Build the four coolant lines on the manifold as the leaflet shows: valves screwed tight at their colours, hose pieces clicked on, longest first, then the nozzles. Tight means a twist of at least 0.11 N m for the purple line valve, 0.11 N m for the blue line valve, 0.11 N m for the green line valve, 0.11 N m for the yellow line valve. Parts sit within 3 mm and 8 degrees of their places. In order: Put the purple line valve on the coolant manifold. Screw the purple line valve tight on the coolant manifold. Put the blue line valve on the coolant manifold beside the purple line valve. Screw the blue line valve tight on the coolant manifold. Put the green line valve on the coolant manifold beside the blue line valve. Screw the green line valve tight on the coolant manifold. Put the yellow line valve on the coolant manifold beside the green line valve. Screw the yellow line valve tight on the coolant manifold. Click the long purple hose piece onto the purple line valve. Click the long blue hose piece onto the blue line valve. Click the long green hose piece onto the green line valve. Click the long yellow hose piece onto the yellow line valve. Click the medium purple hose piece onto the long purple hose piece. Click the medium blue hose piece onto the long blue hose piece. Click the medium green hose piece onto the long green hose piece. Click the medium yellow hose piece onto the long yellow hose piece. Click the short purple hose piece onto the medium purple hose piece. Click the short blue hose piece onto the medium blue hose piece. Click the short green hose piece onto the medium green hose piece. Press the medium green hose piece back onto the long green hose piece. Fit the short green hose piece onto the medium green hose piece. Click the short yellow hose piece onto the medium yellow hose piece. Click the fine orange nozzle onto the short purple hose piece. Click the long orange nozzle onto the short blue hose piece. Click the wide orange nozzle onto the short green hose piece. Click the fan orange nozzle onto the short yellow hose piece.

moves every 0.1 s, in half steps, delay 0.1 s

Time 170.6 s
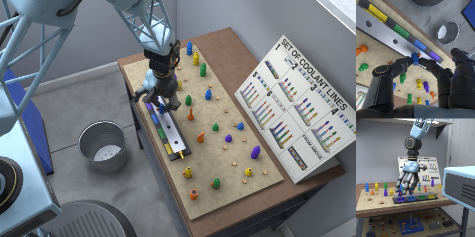C556 R483718403495600503416494554013t500480675i530594677m500517677r470594676e462549346

hold
hold
Ri500515492r500512494
Ri500517491r500517491
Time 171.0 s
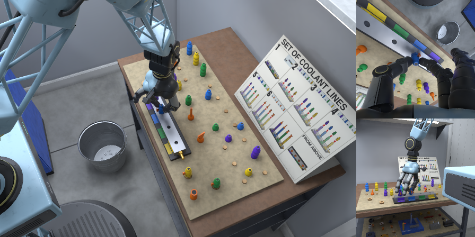C556 R483718403495600503416494554013t500481675i530594677m500517677r470594676e462549347

Ri500516490r500517490
Ri500516489r500516489
Ri500515488r500513491
Ri500512490r500509493
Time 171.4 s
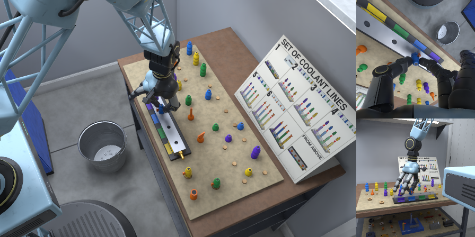C556 R483718403495600503416494554013t500481675i530618663m500517677r470616663e462549347

Rr500507495
Rr500505496
hold
hold
